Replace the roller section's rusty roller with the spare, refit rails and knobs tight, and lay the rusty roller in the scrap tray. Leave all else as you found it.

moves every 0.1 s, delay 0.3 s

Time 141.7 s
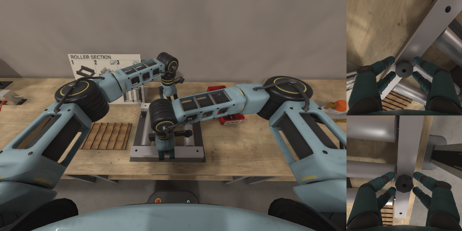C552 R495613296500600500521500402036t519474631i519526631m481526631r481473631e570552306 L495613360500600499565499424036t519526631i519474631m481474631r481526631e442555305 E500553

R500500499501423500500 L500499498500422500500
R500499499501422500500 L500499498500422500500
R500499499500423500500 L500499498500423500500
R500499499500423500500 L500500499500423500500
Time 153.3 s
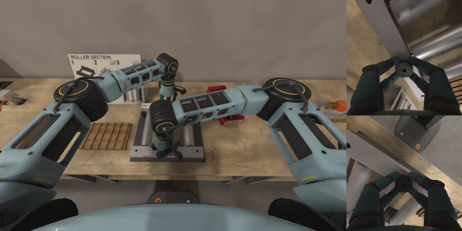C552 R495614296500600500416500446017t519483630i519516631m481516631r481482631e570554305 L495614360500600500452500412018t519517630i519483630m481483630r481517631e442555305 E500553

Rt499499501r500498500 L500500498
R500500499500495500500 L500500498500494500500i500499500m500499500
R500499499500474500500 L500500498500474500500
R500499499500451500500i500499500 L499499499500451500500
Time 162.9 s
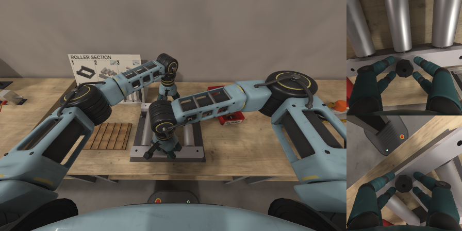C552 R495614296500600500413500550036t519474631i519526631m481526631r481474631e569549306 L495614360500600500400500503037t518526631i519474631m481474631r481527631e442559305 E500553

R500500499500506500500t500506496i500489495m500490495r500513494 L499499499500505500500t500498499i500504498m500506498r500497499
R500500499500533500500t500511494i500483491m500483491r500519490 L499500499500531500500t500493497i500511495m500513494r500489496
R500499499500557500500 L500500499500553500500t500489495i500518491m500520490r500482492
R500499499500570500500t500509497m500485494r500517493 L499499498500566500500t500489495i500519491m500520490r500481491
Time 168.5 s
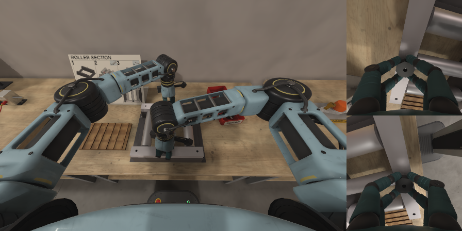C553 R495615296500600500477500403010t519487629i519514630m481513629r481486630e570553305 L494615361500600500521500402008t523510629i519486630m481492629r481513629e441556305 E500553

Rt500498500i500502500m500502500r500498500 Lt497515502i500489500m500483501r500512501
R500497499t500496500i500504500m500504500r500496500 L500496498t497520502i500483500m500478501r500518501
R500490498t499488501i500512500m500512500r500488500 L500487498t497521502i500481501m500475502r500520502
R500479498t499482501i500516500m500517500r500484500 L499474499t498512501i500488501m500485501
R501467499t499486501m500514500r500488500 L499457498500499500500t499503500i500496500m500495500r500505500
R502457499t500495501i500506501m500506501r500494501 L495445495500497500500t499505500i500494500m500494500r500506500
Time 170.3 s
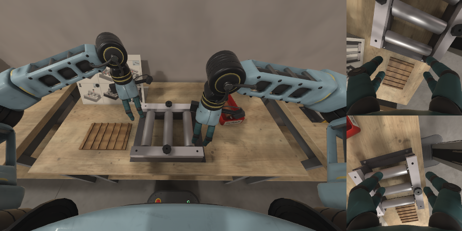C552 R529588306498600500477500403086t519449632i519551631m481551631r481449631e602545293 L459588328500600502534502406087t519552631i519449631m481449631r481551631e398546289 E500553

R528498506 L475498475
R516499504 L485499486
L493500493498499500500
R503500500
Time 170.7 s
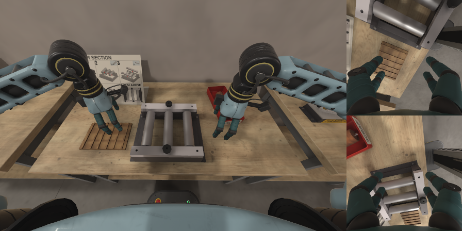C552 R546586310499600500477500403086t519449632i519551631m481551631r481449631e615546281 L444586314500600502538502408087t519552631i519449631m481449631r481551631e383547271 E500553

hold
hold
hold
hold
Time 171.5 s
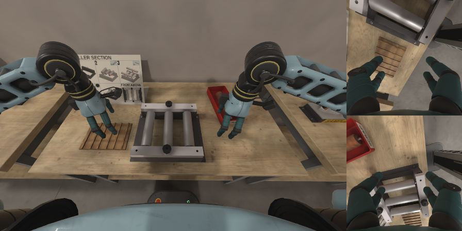C552 R549586311500600500477500403086t519449632i519551631m481551631r481449631e616546278 L441586311500600500539500408087t519552631i519449631m481449631r481551631e381547267 E500553

hold
hold
hold
hold
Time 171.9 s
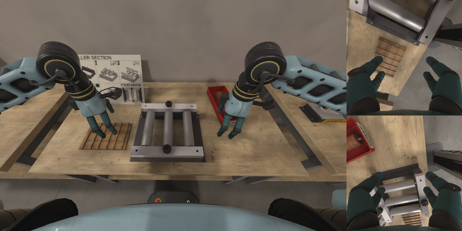C552 R549586311500600500477500403086t519449632i519551631m481551631r481449631e616546278 L441586311500600500539500408087t519552631i519449631m481449631r481551631e381547267 E500553

done
